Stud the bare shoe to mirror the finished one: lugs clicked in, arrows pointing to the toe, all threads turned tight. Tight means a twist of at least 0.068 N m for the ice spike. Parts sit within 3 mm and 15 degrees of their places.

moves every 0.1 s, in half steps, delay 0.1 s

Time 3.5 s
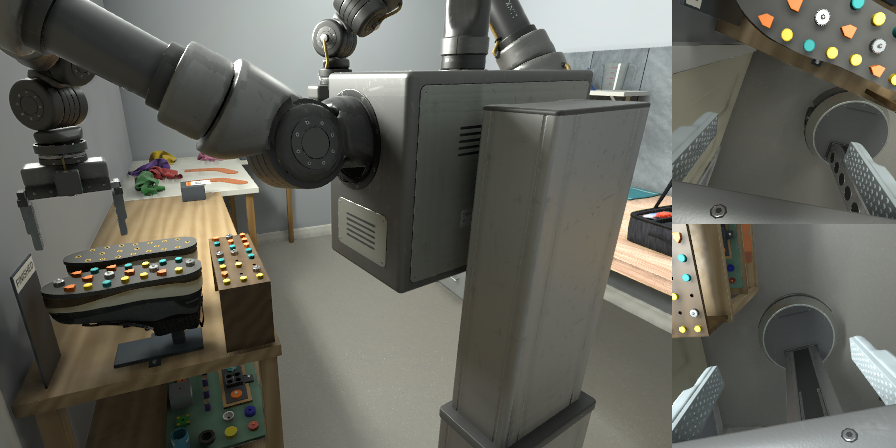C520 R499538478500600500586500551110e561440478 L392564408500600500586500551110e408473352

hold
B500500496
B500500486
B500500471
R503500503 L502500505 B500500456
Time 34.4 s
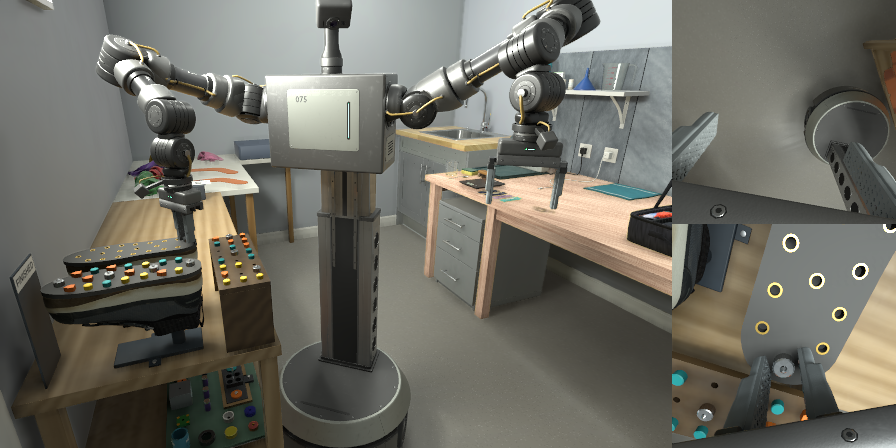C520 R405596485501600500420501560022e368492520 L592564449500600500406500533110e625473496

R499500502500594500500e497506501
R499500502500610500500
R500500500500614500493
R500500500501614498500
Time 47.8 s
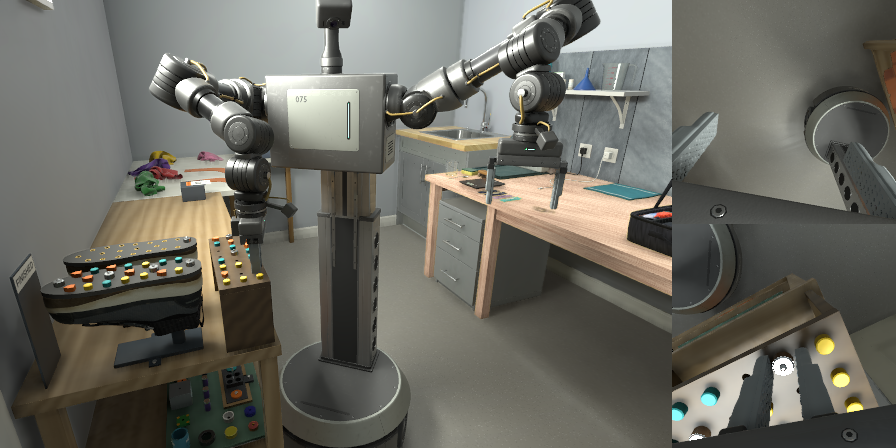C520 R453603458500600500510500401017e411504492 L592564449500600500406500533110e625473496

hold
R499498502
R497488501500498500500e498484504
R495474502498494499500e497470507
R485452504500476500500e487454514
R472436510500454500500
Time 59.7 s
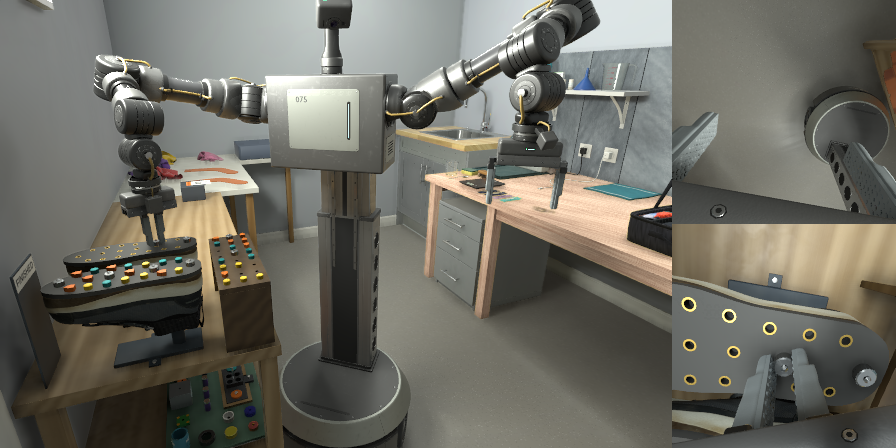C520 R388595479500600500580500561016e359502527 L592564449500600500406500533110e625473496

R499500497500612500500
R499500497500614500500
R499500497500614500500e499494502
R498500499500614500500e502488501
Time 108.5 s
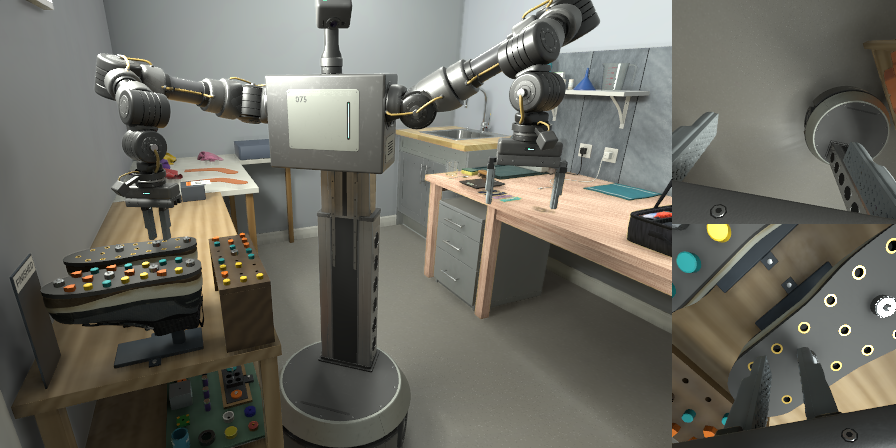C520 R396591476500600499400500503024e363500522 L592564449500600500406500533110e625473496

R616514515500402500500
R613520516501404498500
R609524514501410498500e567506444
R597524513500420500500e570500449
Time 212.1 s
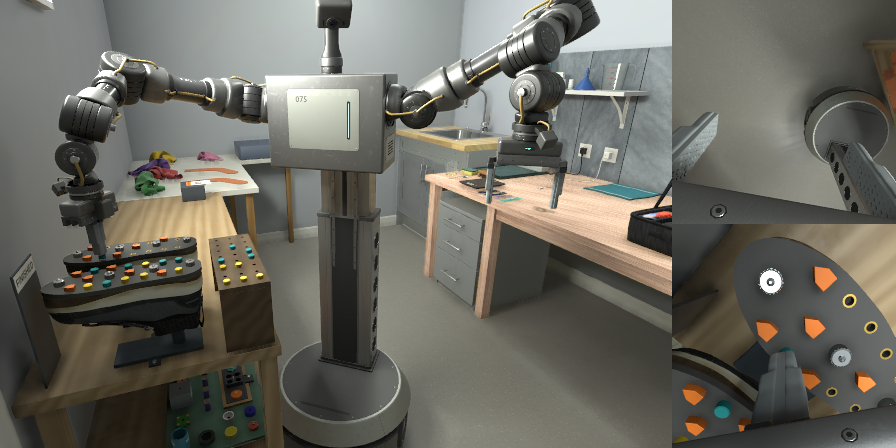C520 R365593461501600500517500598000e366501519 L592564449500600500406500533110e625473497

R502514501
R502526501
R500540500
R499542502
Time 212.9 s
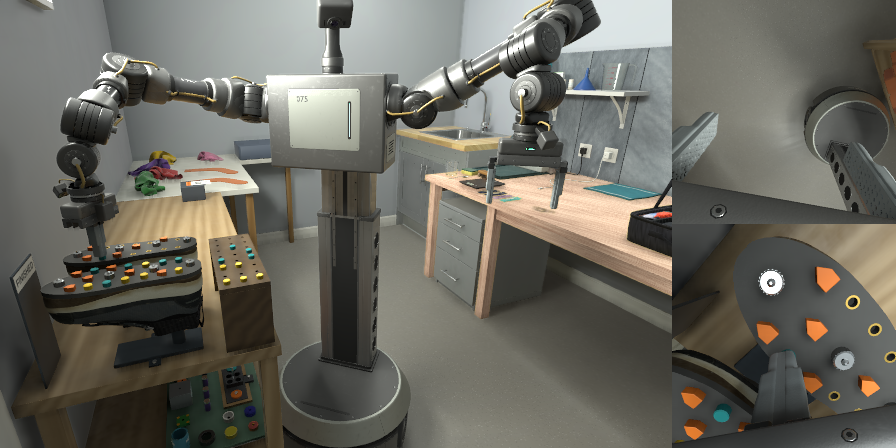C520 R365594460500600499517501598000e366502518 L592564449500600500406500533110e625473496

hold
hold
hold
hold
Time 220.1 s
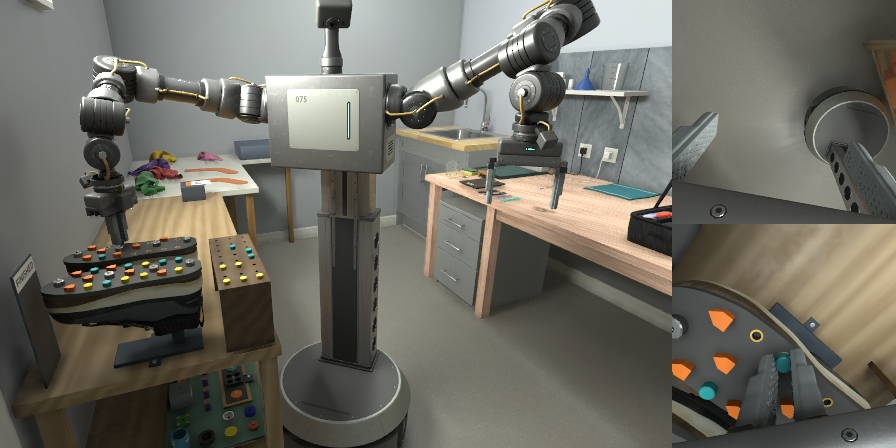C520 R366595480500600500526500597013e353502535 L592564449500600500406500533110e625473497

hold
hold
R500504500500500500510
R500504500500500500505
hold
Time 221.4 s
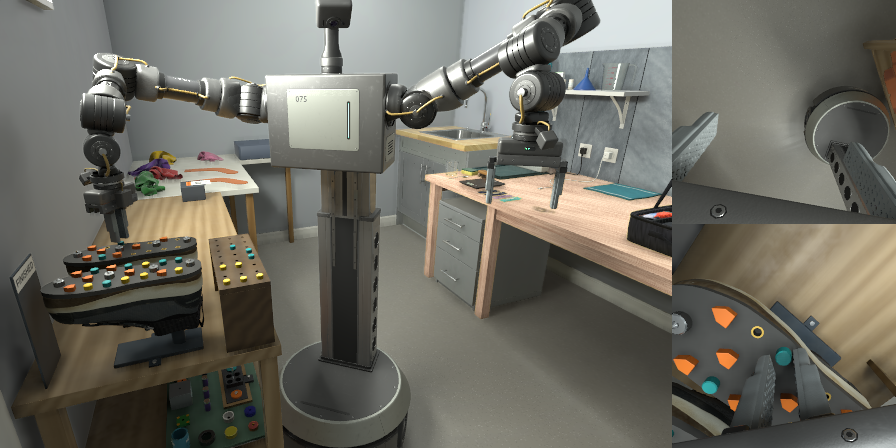C520 R367593480500600500526500597014e353500535 L592564449500600500406500533110e625472496

R500504500
R500510500
R500516500
R499526502
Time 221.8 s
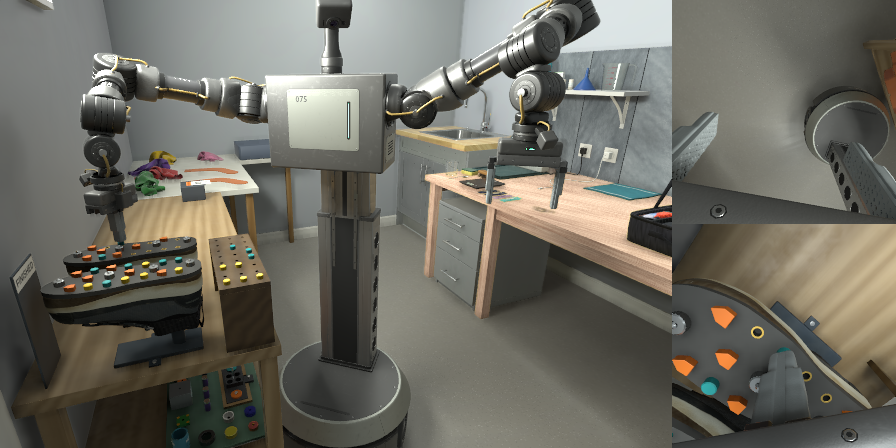C520 R367594480500600500526500597000e354500535 L592564449500600500406500533110e625473497

R499538502
R499540502
R497534501
R497512501
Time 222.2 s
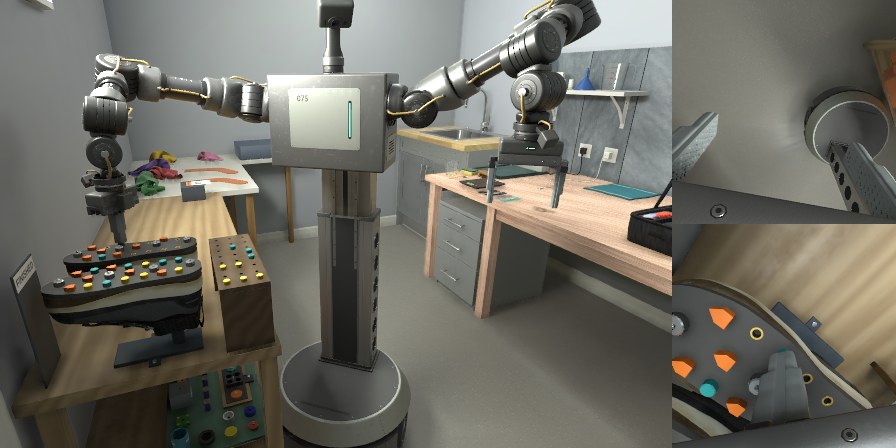C520 R367594480499600498526502596000e354501535 L593564450500600500406500533110e625472496

R497492501
R497486501
hold
hold
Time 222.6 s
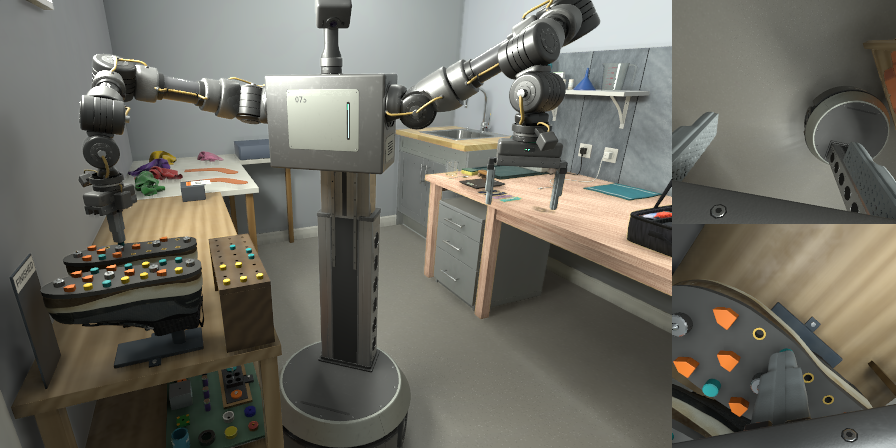C520 R366593480500600500526500597000e354500535 L592564448500600500406500533110e625473497

hold
hold
R509500499500500500522
R523500503
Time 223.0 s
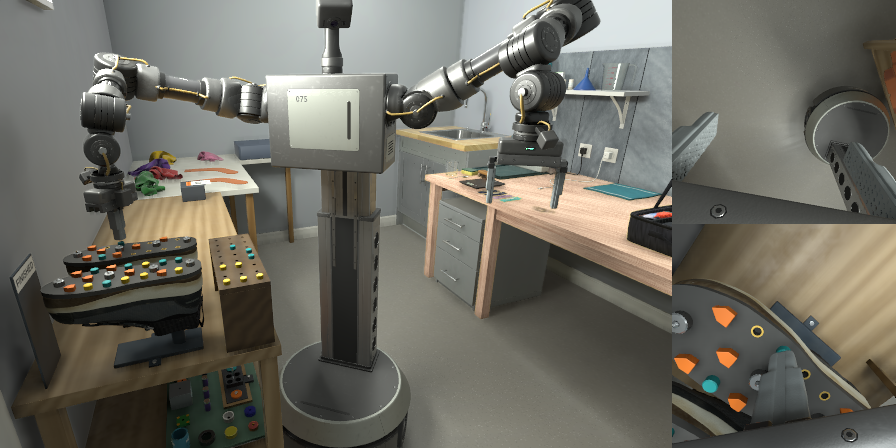C520 R367592480500600500526500597000e354500535 L592564449500600500406500533110e625473497

R557496509
R588496514
R612494517
R623496518e530486461
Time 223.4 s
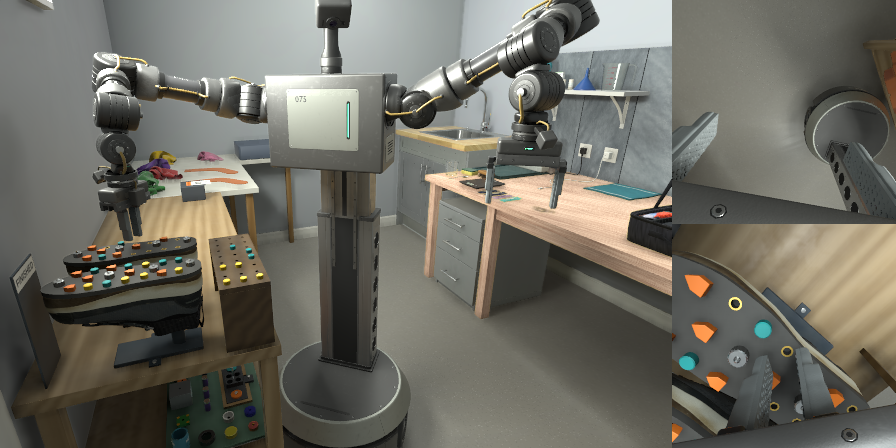C520 R377592482500600499526501597022e355499534 L592564449500600500406500533110e625473496

R627496517
R627496517
R631502519
R627510519
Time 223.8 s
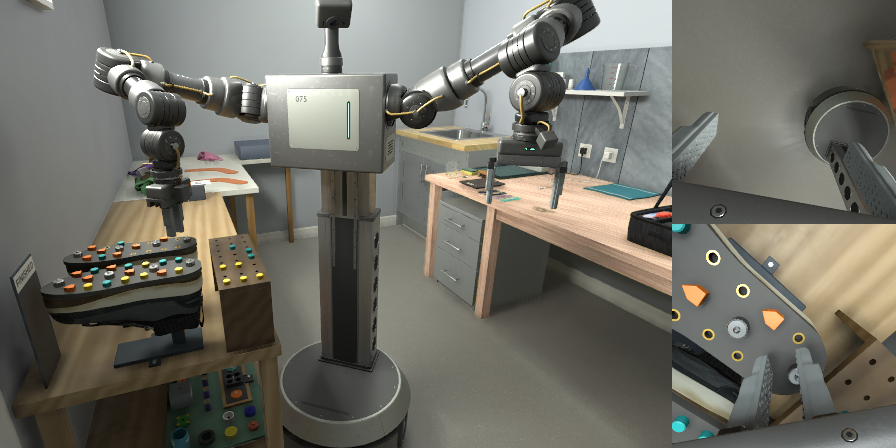C520 R399591485499600499526501597022e362497524 L592564449500600500406500533110e625472496

R617522517e568510431
R604530516e569516436
R571528511e547520455
R541520507e526516474
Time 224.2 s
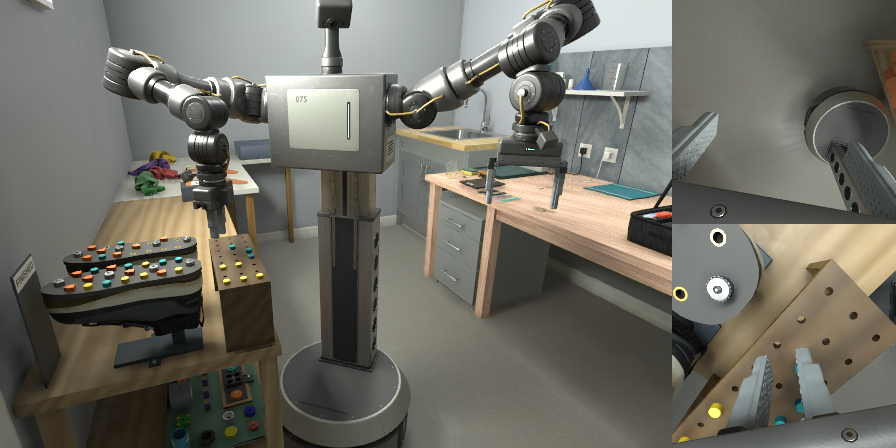C520 R426595489499600499526501597022e376499510 L592564449500600500406500533110e625473497

R514510502e508506491
hold
R499500502
hold
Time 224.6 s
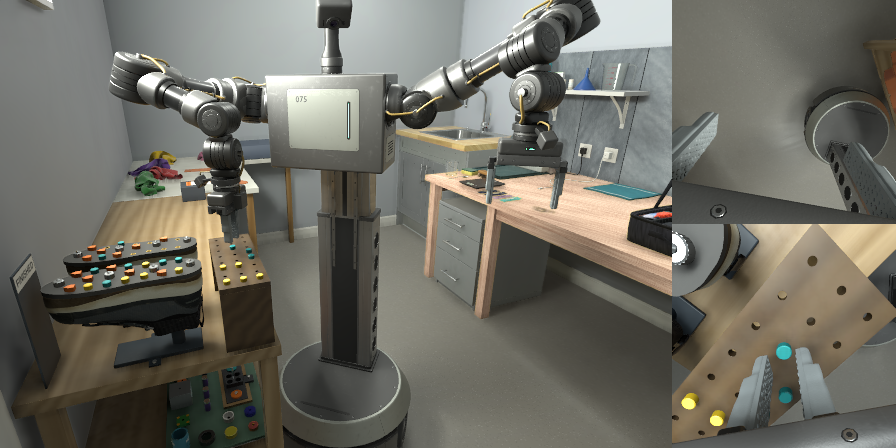C520 R431598490500600500526500597022e380501506 L592564449500600500406500533110e625473497

hold
hold
R500510500
R498522499
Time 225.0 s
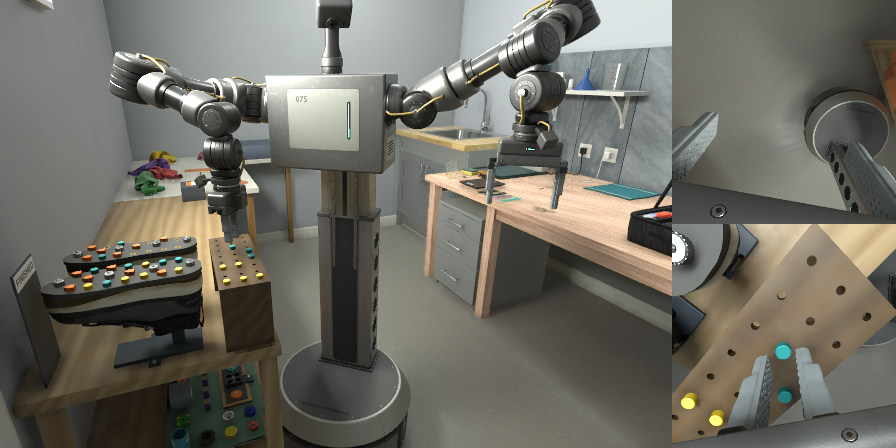C520 R432598490500600500526500597022e380501506 L592564449500600500406500533110e625473497

R498526499
R500522500
R502516501
R500510500501500498478
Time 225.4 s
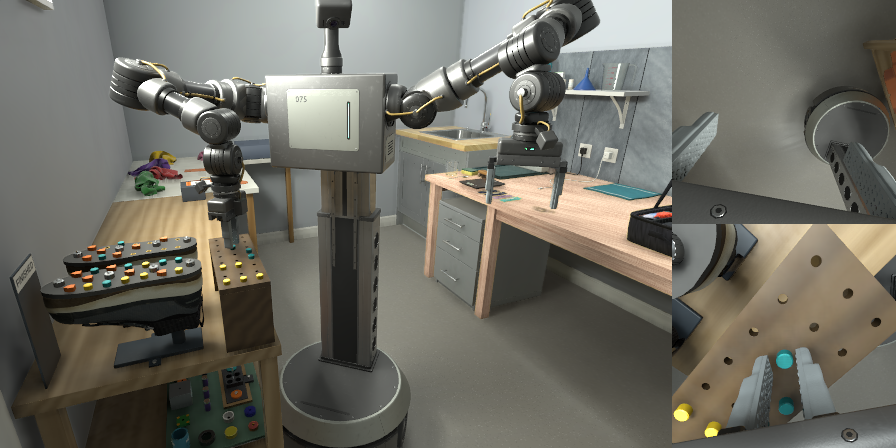C520 R431602490500600500526500597022e380505505 L592564449500600500406500533110e625473497

hold
hold
hold
R500498500
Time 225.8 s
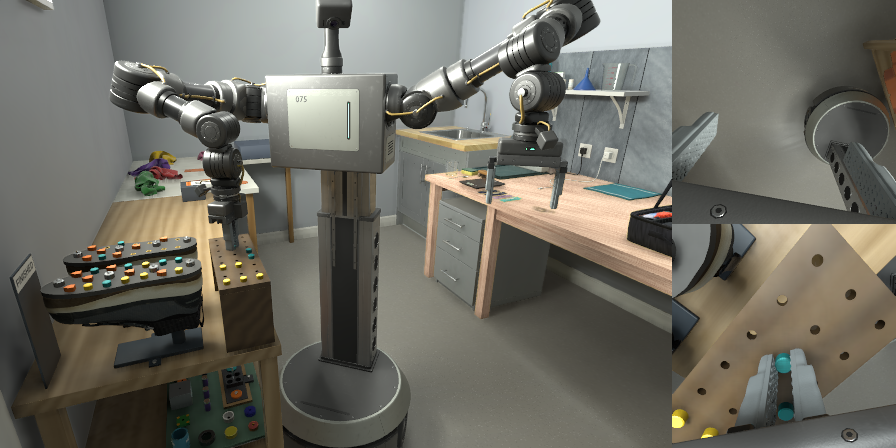C520 R431603490501600500526500597013e380506506 L592564449500600500406500533110e625473497

R500488500
R494474498
R476452490500496500500
R451438481500494500500
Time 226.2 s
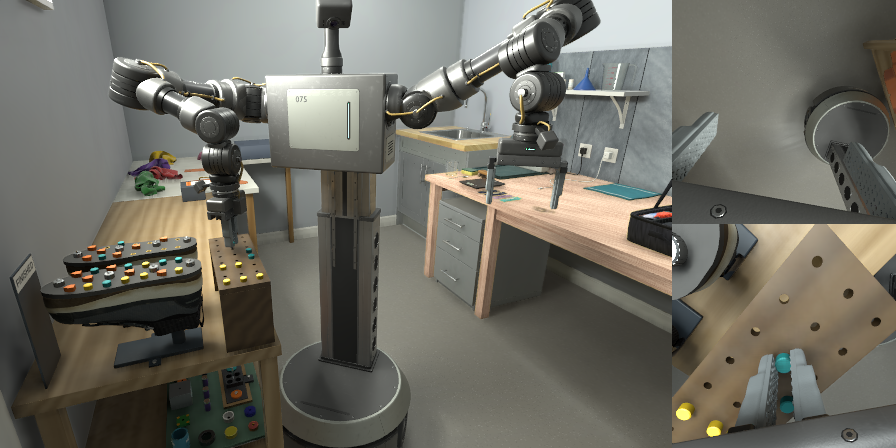C520 R431600489501600500526500597013e379504506 L592564449500600500406500533110e625473497

R422442469500492500500
R400462459500492500500
R388482452500490500500e456486547
R384496450499490502500
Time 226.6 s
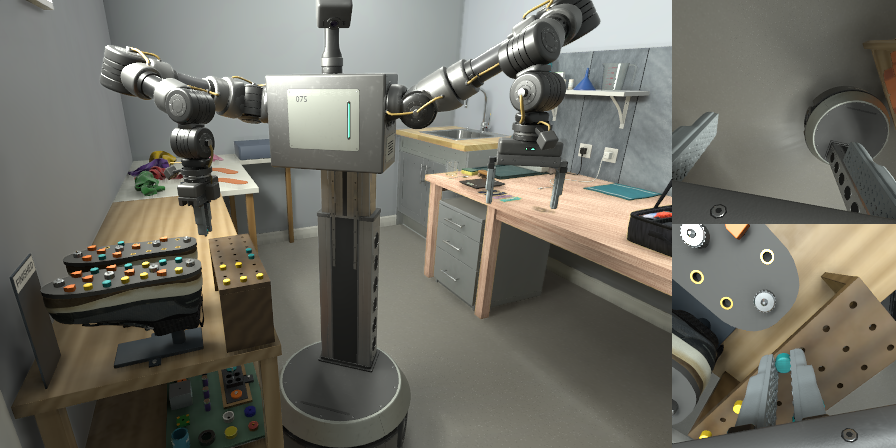C520 R414590482501600500520500598013e371497515 L592564449500600500406500533110e625473497

R386500451499488502500
R390502453499488502500
R395502455499490502500
R408502461499492502500
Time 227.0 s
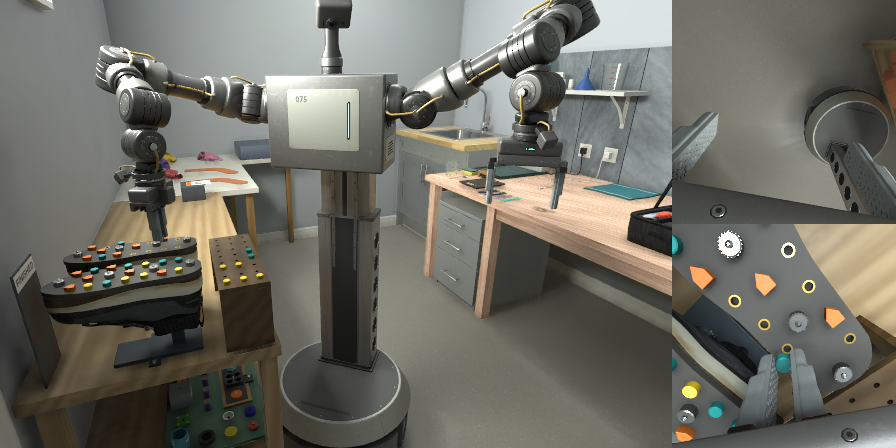C520 R391590472501600500512500599013e364497522 L592564449500600500406500533110e625473497

R436500472497494501500
R465500485
R487500494500498500500
hold
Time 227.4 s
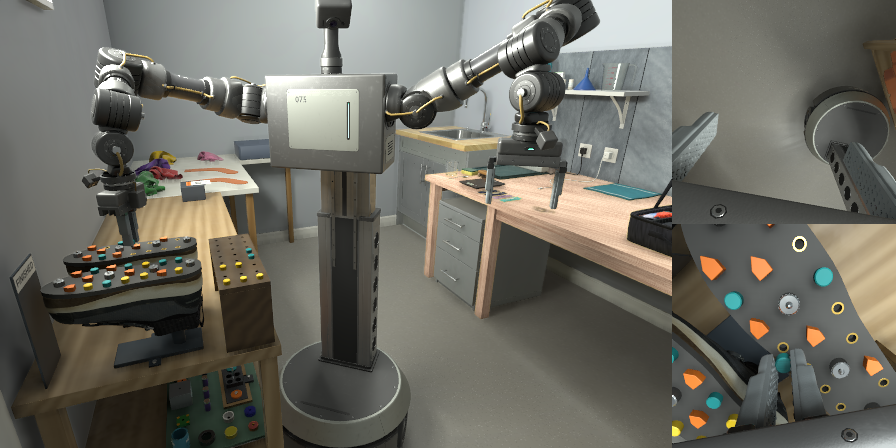C520 R380590467501600499509501600013e363498523 L592564449500600500406500533110e625473497

R500500500
hold
hold
R500510500
R502520501
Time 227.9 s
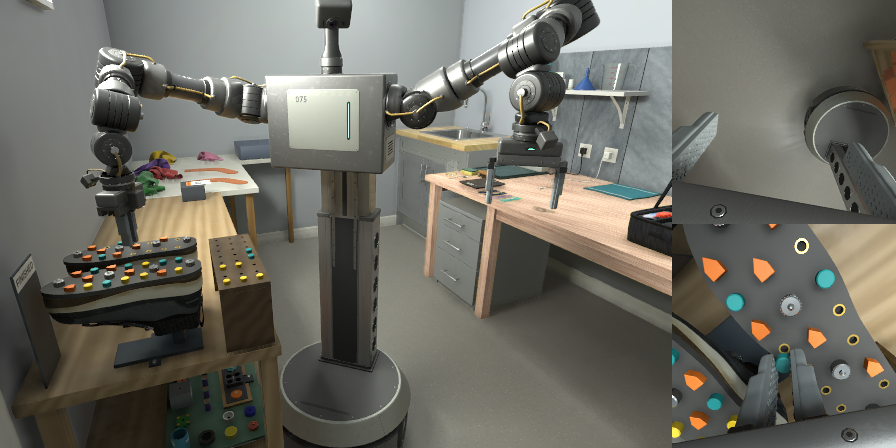C520 R379590467501600500508500600013e364498522 L592564449500600500406500533110e625473497

R502524501
R500520500
R500516500
R500512500
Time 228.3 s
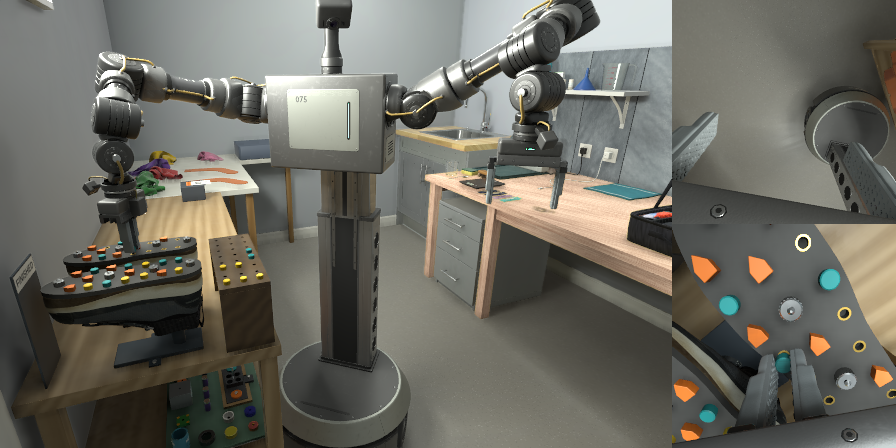C520 R380595467501600500509500600013e363500522 L592564449500600500406500533110e625473497

hold
R500502500
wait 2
R500502500500500500510
R500502500500500500505
hold
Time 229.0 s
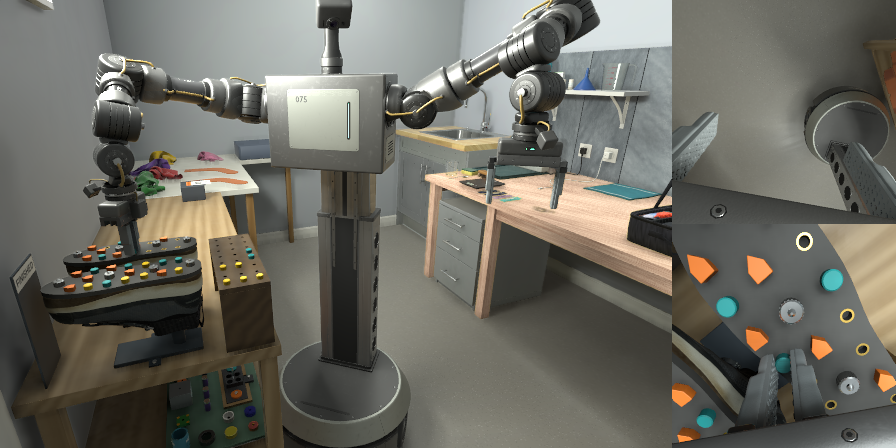C520 R380596467501600500508500600013e363501521 L592564449500600500406500533110e625473497

R500500500
R500490500
R500482500
R500482500
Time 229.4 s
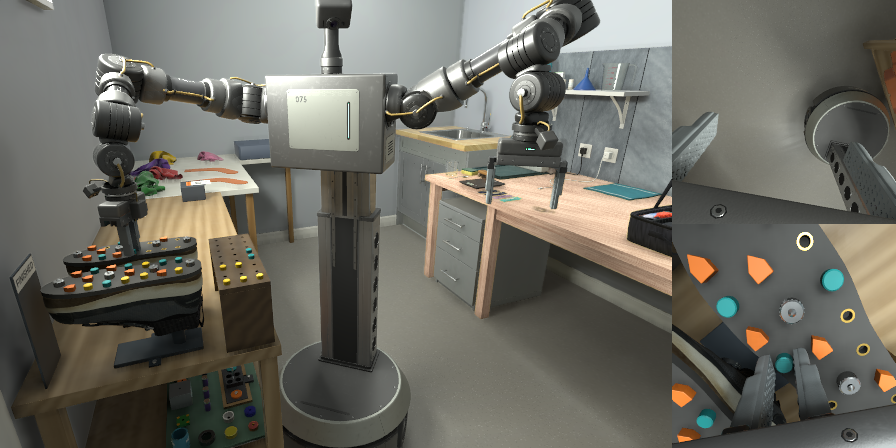C520 R380596467501600500508500600018e363501521 L592564449500600500406500533110e625473497

R499486502499500502482
hold
R498500499500500500500
R498504499
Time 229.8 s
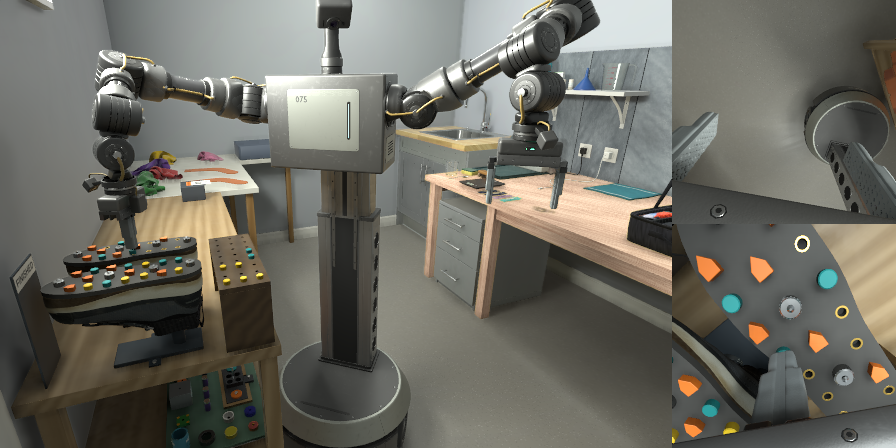C520 R380593467500600499508501600000e363499522 L592564449500600500406500533110e625473497

R500506500
R502508501
R500514500
R500526500
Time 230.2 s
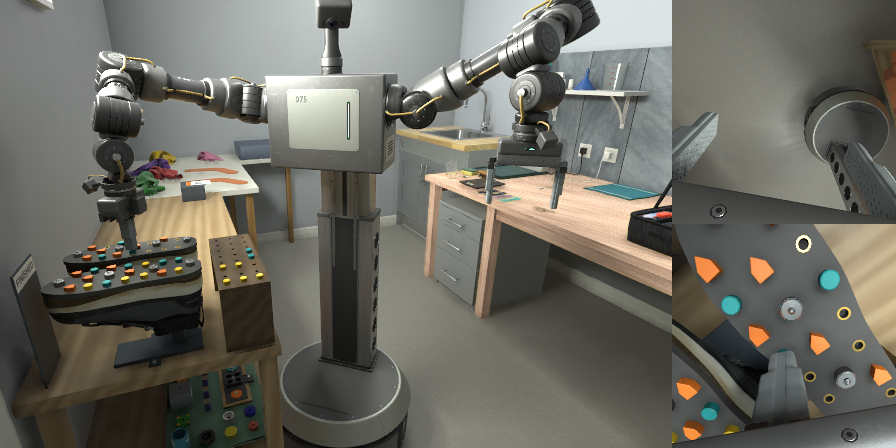C520 R380594467500600500508500600000e363500522 L592564449500600500406500533110e625473497

R500538500
R500538500
R498534499
R498512499
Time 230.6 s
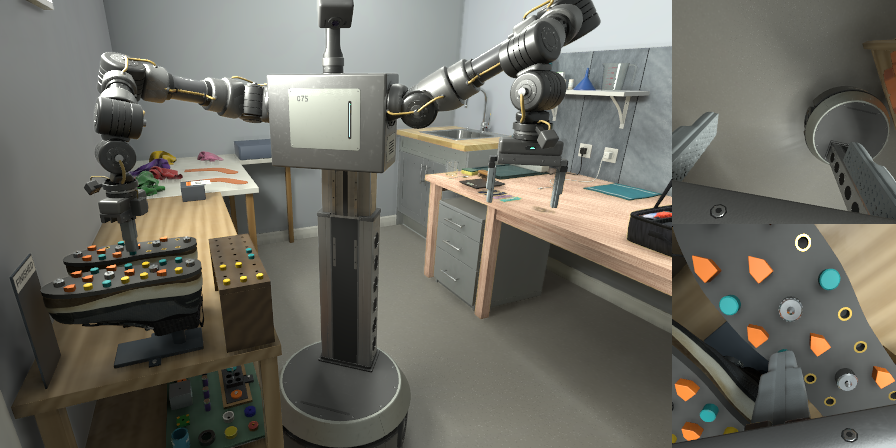C520 R380594467499600498509502600000e363501521 L593564450500600499406500533110e625473496

R497490501
R500486500
hold
R503494503
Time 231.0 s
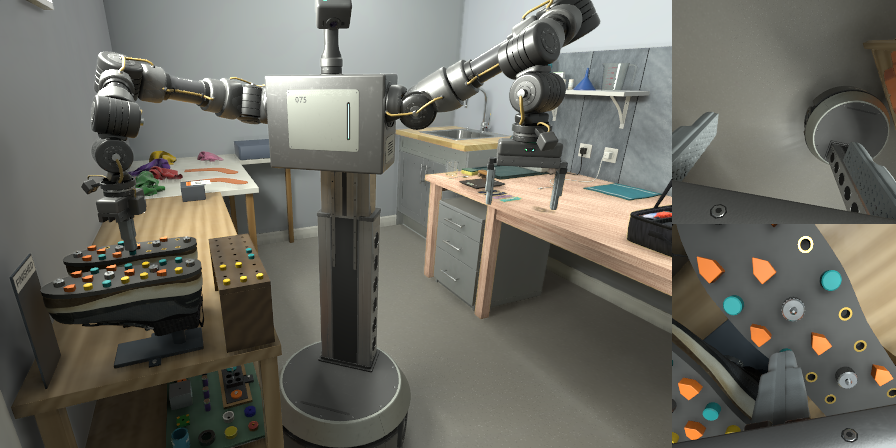C520 R379593467500600500508500600000e363500522 L592564448500600500406500533110e625473497

R501496503
hold
R502502501500500500522e503492499
R512502503
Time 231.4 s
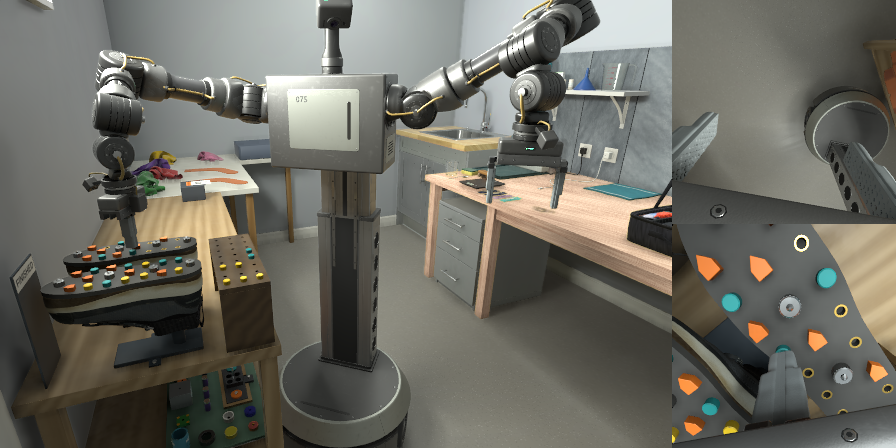C520 R380592467500600500508500600000e363500522 L592564449500600500406500533110e625473497

R537502509
R573504518
R600506525
R616510530
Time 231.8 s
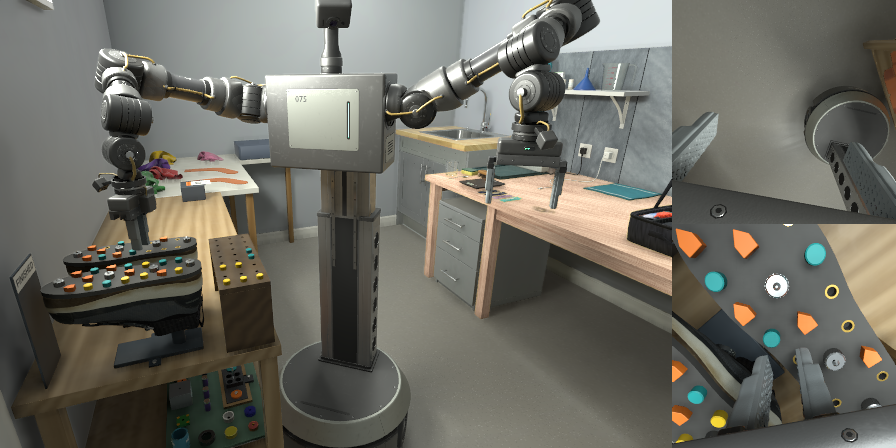C520 R387593469500600499508501600022e365499521 L592564449500600500406500533110e625472496

R623512533
R625510534
R625510534
R625510534e567506446
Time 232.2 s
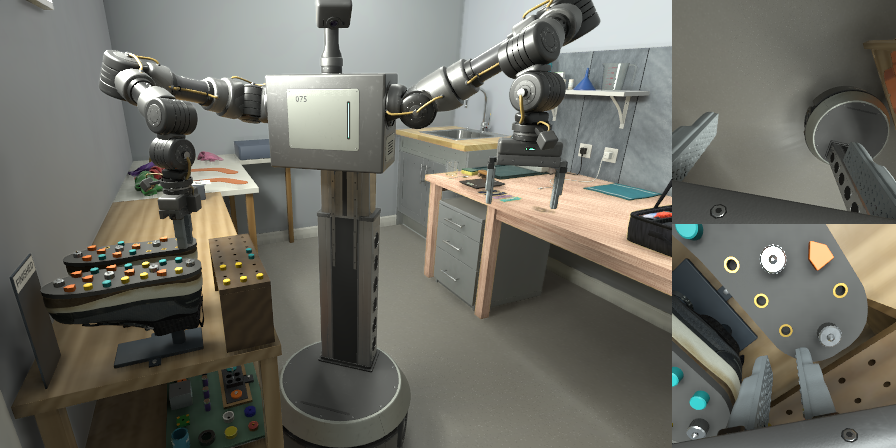C520 R411595476500600499508501600022e371500514 L592564449500600500406500533110e625472496

R619510531e570502447
R612508528e573504451
R588508522e562506461
R556506515
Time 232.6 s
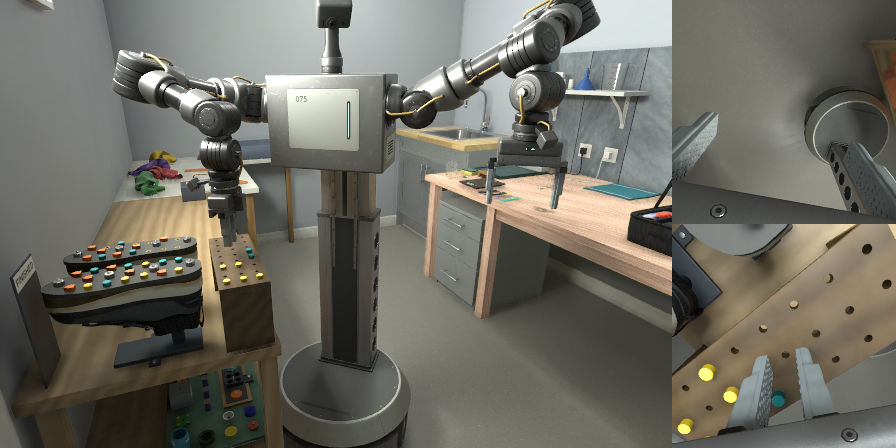C520 R435597482500600499508501600022e385501503 L592564449500600500406500533110e625472496

R525502508
hold
hold
hold
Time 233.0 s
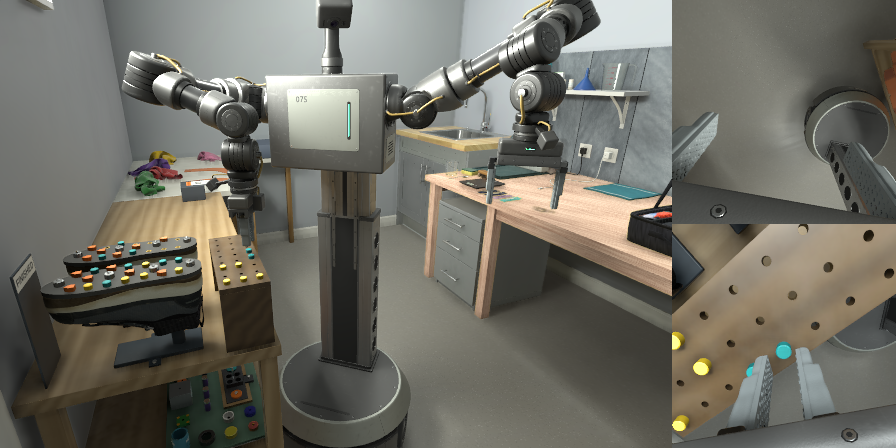C520 R443598484500600499508501600022e391501500 L592564449500600500406500533110e625473497

hold
R500510500
R500522500
R500526500
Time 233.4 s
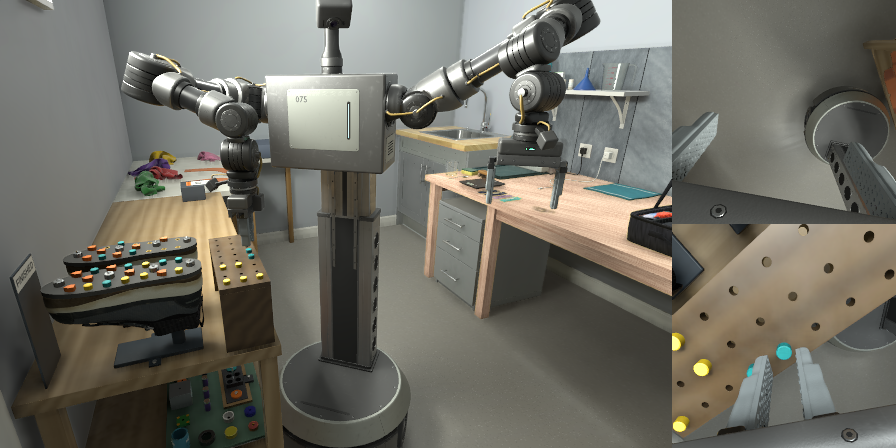C520 R443598484500600499508501600022e391502500 L592564449500600500406500533110e625473497

R498522499
R500516500
R500510500500500500478
hold
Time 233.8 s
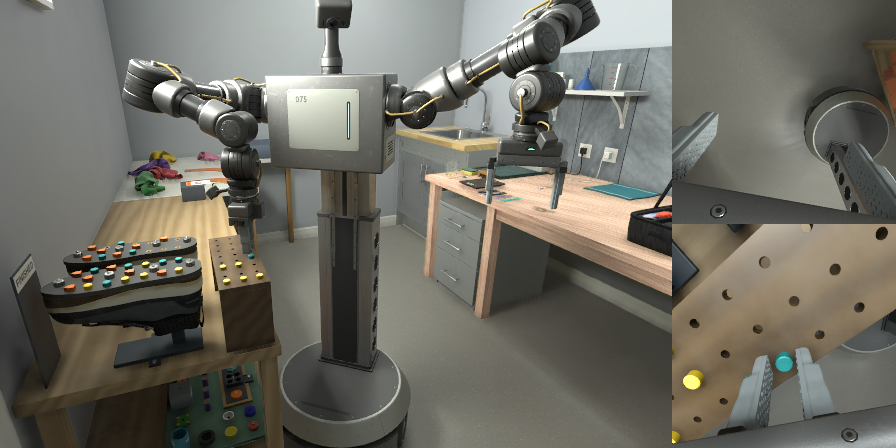C520 R443603484500600500508500600022e391505499 L592564449500600500406500533110e625473497

hold
R500500500
R500498500
R498488499
R494474499
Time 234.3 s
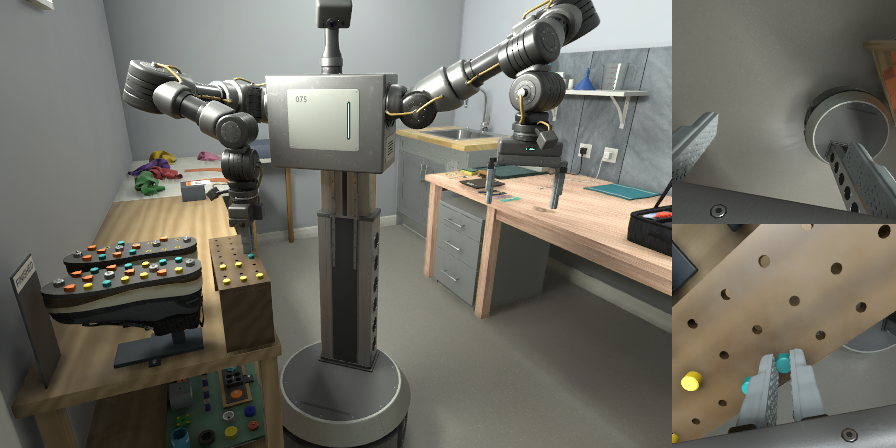C520 R443603484500600500508500600012e391506499 L592564449500600500406500533110e625473497

R472452495
R444438489
R407444484
R380462479
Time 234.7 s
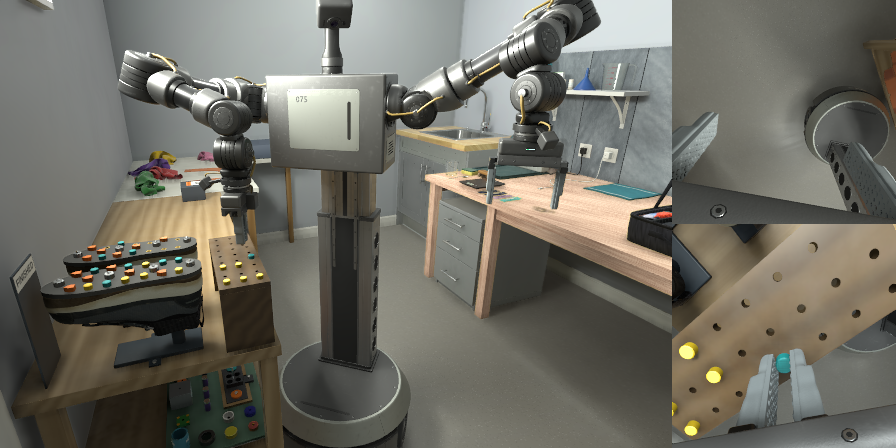C520 R438595483500600499508501600012e386499503 L592564449500600500406500533110e625473497

R365482475e422486565
R364496472e434494559
R374502474
R390502477
